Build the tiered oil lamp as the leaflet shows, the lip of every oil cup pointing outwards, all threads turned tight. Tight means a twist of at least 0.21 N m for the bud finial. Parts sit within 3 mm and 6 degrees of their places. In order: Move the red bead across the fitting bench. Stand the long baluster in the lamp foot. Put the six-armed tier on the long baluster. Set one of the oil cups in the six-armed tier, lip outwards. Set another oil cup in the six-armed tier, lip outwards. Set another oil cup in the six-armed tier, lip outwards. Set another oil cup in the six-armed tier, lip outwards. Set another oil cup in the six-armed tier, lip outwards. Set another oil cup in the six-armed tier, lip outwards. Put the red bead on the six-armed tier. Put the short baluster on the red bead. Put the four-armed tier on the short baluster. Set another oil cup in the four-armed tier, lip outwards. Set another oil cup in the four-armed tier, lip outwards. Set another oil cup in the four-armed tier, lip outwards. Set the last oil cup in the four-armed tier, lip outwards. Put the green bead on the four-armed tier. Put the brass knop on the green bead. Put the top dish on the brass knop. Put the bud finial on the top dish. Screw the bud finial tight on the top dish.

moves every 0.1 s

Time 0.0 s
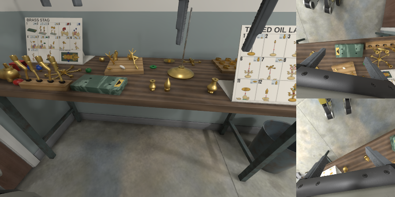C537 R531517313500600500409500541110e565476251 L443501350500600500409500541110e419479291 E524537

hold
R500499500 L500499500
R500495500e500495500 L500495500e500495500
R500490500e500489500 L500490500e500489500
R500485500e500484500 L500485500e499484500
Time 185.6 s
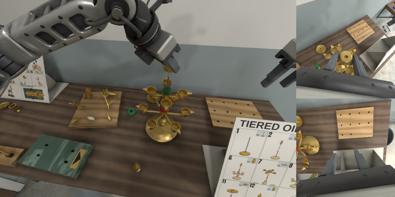C546 R593559321500599517600500502048e625515247 L518549330553577537557500418039e420531308 E508545

L502513503
L500518500
L500523500
L500527500
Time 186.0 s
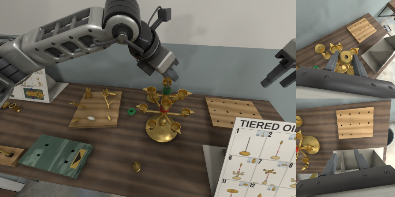C546 R593559321500599517600500502048e625515247 L518558331553577537557500418039e420536308 E508545

L500527500
L500522500
L500515500
L500507500
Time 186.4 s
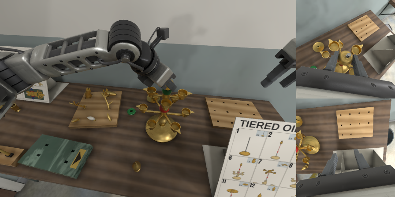C546 R593559321500599517600500502048e625515247 L518567331553576537557500418039e419541307 E508545

hold
hold
L500501500500500500515
hold
hold
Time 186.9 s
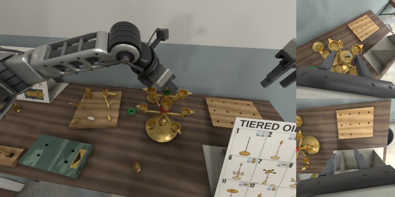C546 R593559321500599517600500502048e625515247 L518567331553576537557500418054e419541307 E508545

hold
L495493496
L486481491
L476478489501501499500
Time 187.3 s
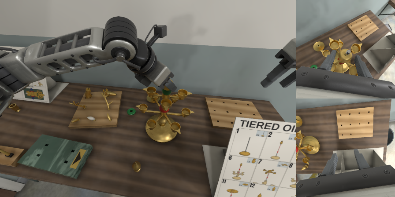C546 R593559321500599517600500502048e625515247 L515563329553576537557500418054e416540306 E508545

L468487490502503497500
L463496504503504495500e455501473
L459500527503505495500
L458501543502506496500
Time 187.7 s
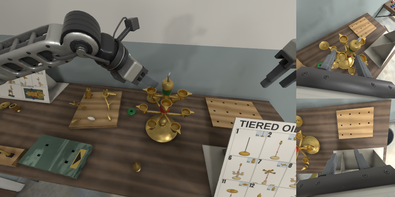C546 R593559321499598517600500502048e625515247 L500560332560571537552500415054e399540296 E508545

L458501549502506496500
L462505551502505496500
L467513552502505496500
L479526549502504497500
